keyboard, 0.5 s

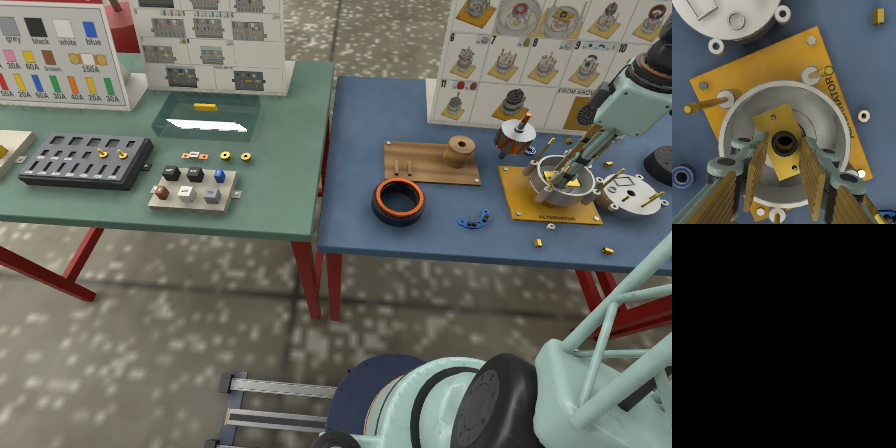R 555 553 495, 0 100 0, -57 0 -82, 35. Base. Camera 1443, 0 85 53, 100 0 0

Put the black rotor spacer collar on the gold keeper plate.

> r31 x1
